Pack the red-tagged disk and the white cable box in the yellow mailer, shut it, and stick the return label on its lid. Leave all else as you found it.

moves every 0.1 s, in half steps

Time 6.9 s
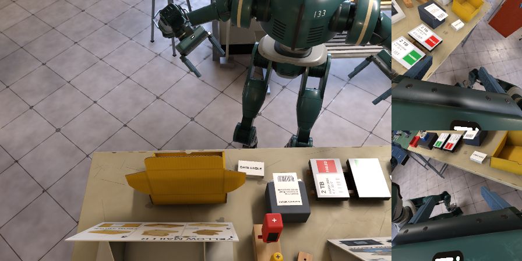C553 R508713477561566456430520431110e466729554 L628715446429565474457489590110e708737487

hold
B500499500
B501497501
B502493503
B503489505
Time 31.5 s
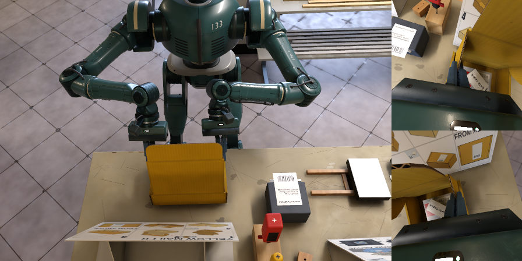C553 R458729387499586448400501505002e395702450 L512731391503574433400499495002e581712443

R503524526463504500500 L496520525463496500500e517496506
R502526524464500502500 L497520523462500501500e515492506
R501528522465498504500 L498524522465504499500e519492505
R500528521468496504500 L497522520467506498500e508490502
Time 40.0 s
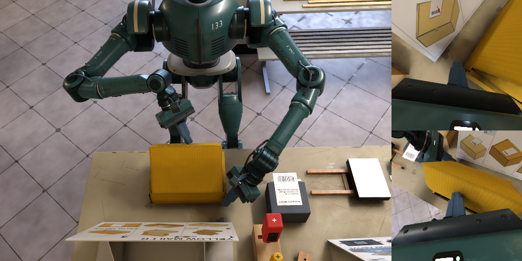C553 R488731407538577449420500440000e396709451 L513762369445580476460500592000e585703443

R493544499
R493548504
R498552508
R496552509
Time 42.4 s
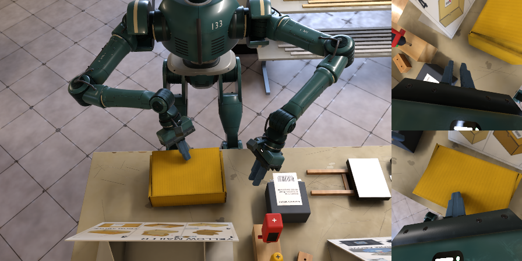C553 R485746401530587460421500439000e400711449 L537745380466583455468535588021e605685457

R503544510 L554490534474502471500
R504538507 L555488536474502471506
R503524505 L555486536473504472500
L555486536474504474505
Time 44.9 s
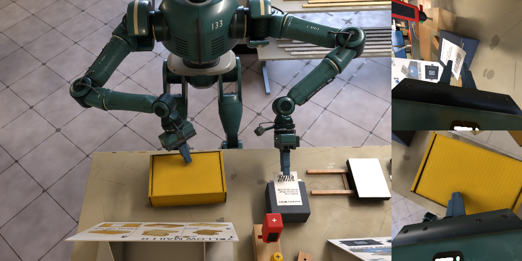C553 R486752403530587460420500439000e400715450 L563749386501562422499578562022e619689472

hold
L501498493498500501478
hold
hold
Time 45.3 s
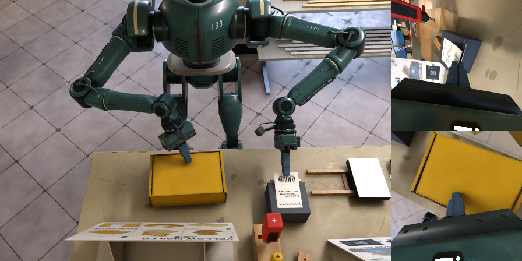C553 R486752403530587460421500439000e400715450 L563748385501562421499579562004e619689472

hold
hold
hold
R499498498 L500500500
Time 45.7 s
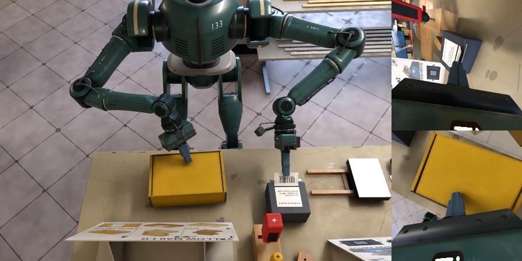C553 R486752403530587461420500439000e400715450 L563748385501561421499579561000e619689472

R497484499 L500494500
R496464500500498500500 L501486497
R485444494500490500500 L499474494
R476440486500482500500 L500468491
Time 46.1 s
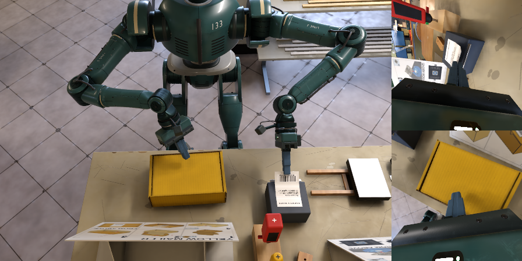C553 R485745402531587462422500437000e398712450 L563745385501562421499579562000e619688472

R465460474500472500500 L500464491
R461486467499464498500 L501464490
R456500463499462498500 L500460488
R454502464500462500500 L499460487
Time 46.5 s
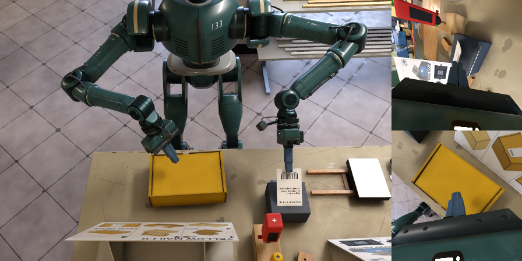C553 R475740395541587471442500418000e393710453 L563736382501561421499579561000e619685473

R456502463500462500500 L499458487
R456502463500462500500 L500456488
R455502466498462501500 L501452493
R455500466498462501500 L500452496
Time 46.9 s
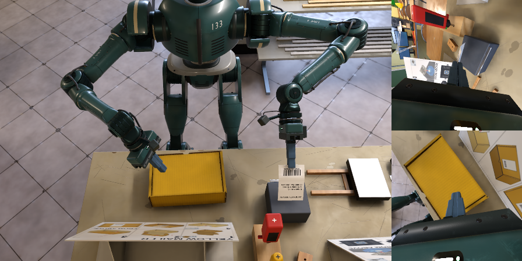C553 R466740387547587484467500406000e393710453 L563726381500561421499579561000e618682473

R455502466500462500500 L501468497
R459502468500464500500
R473502481498476501500
R492500493
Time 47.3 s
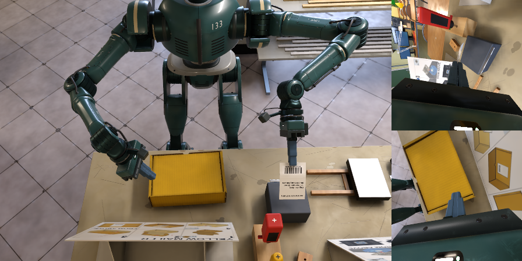C553 R459741382550587494488500401000e397709450 L563724380500562421499579562000e618680474

hold
R500500500500500500500
hold
hold
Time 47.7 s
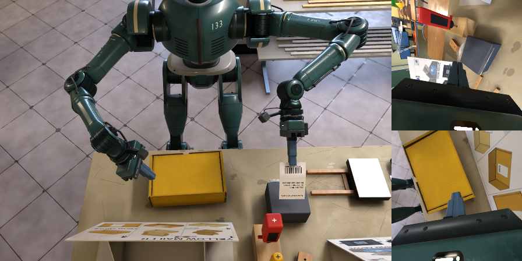C553 R459741382550587494488500401000e397709450 L563724380500561421499579561000e618680474

L480500505e490488490
L457500509
L428498511500498500500
L409498515
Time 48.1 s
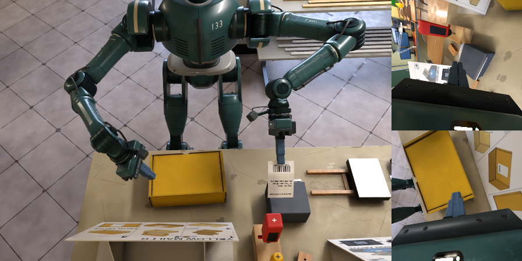C553 R459741382550587494488500401000e397709450 L552724382501562421499579562000e614678469

L399498516e436476440
L399498516
L399498516500498500500
L400500518
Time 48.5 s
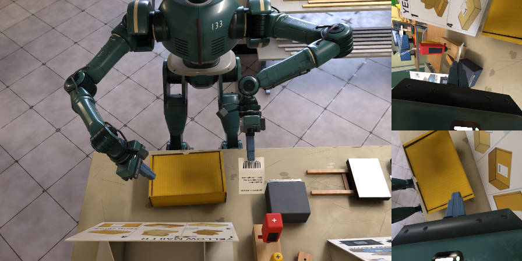C553 R459741382550587494488500401000e397709450 L534723385502562421499579562000e600674456

L400498518e418482452
L400498518e412482458
L399498516498498501500
L399500516
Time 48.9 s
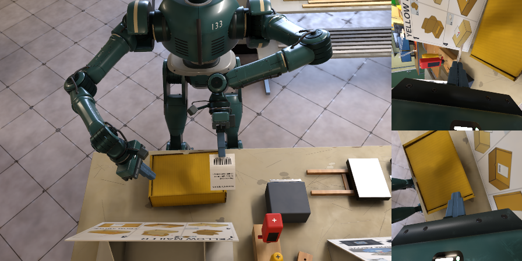C553 R459741382550587494488500401000e397709450 L510723389503561421498579561000e582671447

L400498518
L400496518
L400498518500500500500
L403504516e401500492
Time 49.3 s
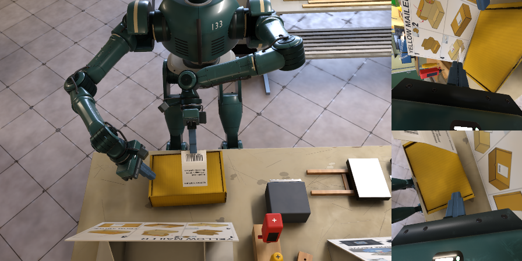C553 R459741382550587494488500401000e397709450 L491723392503562421498579562000e562671441

L425518513
L448532509
L475526505
L492510502500500500500
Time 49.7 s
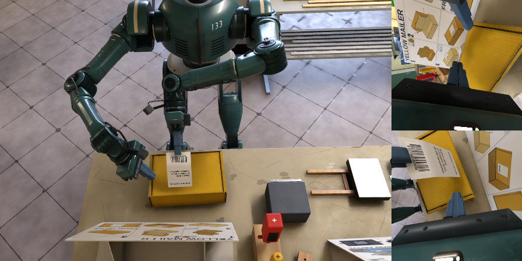C553 R459741382550587494488500401000e397709450 L479728394504562421498579562000e549673440

hold
L502500499
hold
hold
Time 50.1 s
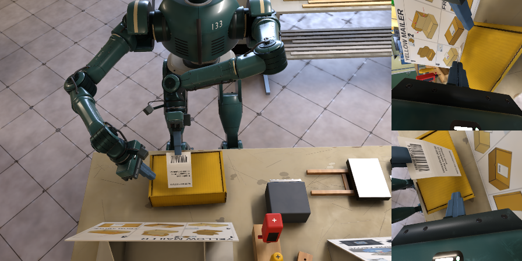C553 R459741382550587494488500401000e397709450 L479728394504562421497579562000e549673440

L499508503
L499518507
L499528510
R502500499 L501534513
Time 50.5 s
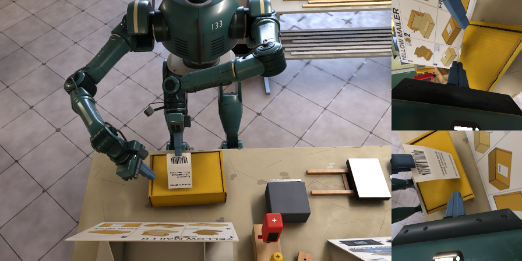C553 R459741382550587494488500401000e397709450 L479732396504562421497579562000e549675440

R511502499 L500532516
R525504500 L500524516
R541506500 L500522516
R553506500 L500524516
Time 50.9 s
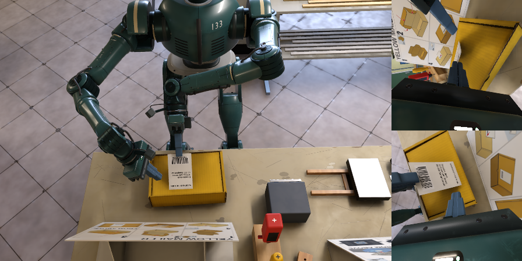C553 R465742382550587494488500401000e399709448 L479738399504562421497579561000e547677439

R557508500 L499526514
R557508500 L499526510
R555512499 L499528507
R550518499 L499530507
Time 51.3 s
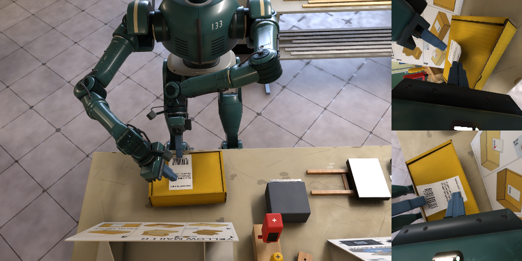C553 R476743382550587494488500401000e406710445 L479743401504562421498579561000e546680439

R539530501 L498526505
R528538500 L500520504
R516536500 L501516502
R507528501 L500512500500500500521
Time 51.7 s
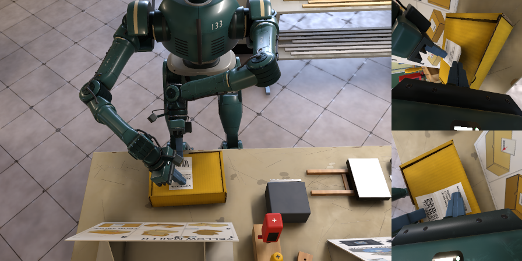C553 R483751382550587494488500401000e410713444 L479748402504562421497579561001e545683438

R500516500
hold
L499502498
L499500503
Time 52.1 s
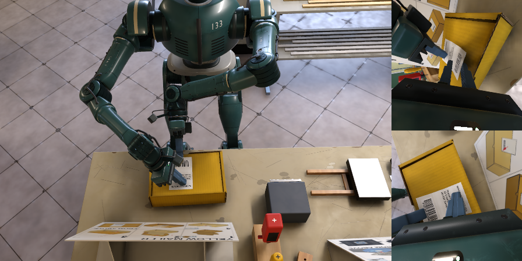C553 R483751382550586494488500401000e410714444 L479748402504561421497579561021e545684438

L500490512
L499480523
L498474529
L499470526
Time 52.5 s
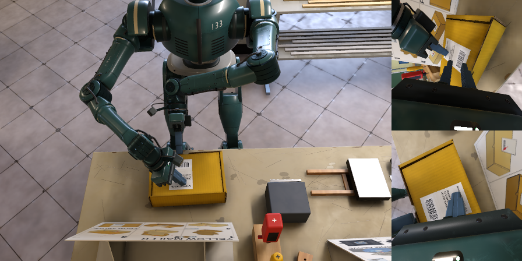C553 R483751382550586494488500401000e410714444 L478744407504561421498579561021e545681439

L500464512
L500460496
L501474493
L500490496
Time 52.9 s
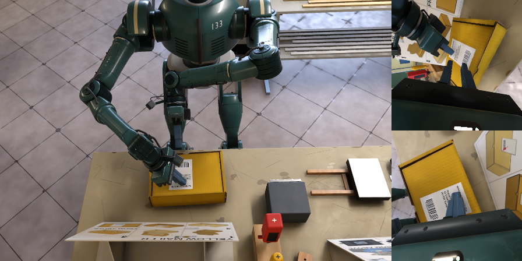C553 R483751382550586494488500401000e410714444 L478737407504561421498579561021e546677439

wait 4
L501502497
hold
hold
hold
R498496501 L513500499504494507503
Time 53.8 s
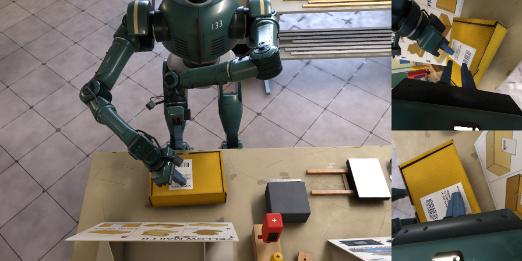C553 R483751382550586494488500401000e410714444 L478737407504561421498579561021e546677439

R498484508 L528496500507490512508
R500484532 L545494502511486519500
R499496556 L558490504513482523505
R498514545 L563492506514480524500
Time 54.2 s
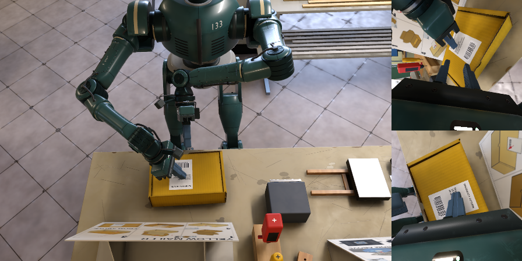C553 R482749388550587494487500401000e405714446 L487736408503567426482573566034e557678439

R498522517 L563492506515478526505e580498508
R499518503 L564492503515478526500
R500510500 L564490503514480524505
R500512500 L564492503514480524500
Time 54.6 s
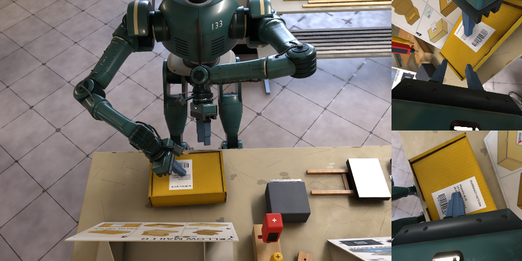C553 R482751390550586493488500401000e403715447 L499734409501574433461562568043e574678441

R500510500 L561492502515480526505
R499496503 L561492502515478526500
R500482512 L562490504515478526505
R499482535 L562488504514480524500
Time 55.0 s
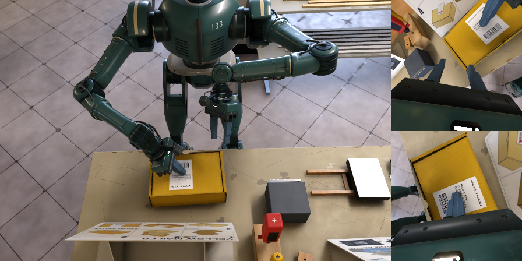C553 R482750391550587494487500401000e403715448 L514732410495581441438543565054e591682448

R498494557 L562488504514480524506
R498514545 L562490504514480524500
R500524516 L562490504515480526505
R501520502 L562492504515480526500
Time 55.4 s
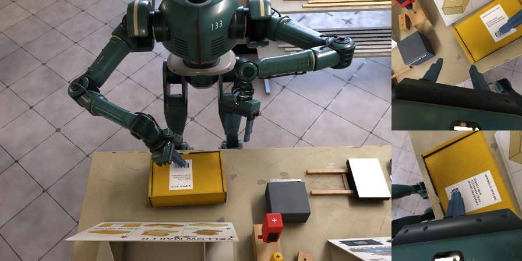C553 R482751399550587494487500401000e398716451 L527729411487585449422524558065e607686458

R500510500 L562490504514480524505e559512559
L561490502514480524500e552510560
L557490502513480523500e542512554
L535494501509488516500e528508537
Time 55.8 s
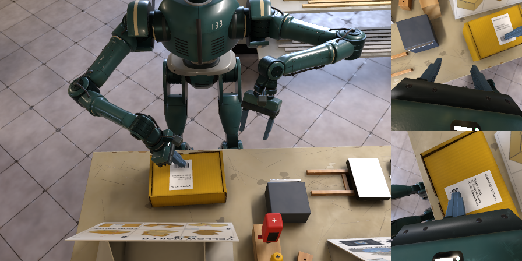C553 R482751399550586493487499401000e398716451 L539727412478586455412503547070e618688471

L512498500
hold
hold
R498492501
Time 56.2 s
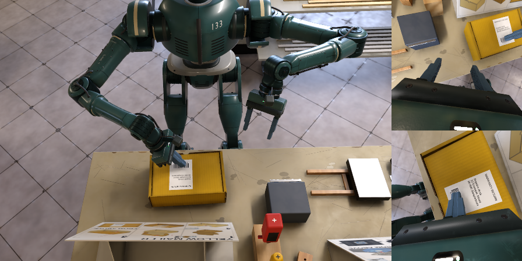C553 R482751399550586493487499401000e398716451 L541727412477586455411500546070e619689472

R494472501501502502510
R482444501500508500507
R465432504500514500515e472462511 L500498500
R444444506500524500500
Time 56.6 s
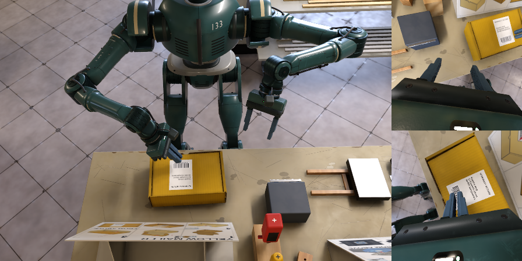C553 R478742400549587491482500402005e395711452 L541726412477586455411500546070e619688472

R429464508500532500522
R420476509502536499500
R420478509500536500515
R421480510500536500500
